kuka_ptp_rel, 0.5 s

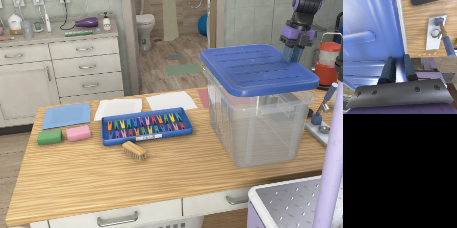R joints -22 21 -24 115 25 48 -19, 750 -23 310, 1 17 -98, 1 -98 -17, 22. Camera -353 589 744, 87 -15 -47, -19 -98 -5

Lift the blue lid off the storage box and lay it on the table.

PTP_REL {A1 -5.92, A2 0.26, A3 -0.17, A4 -0.42, A5 0.20, A6 -0.35, A7 2.74}
GRIP(1.2)
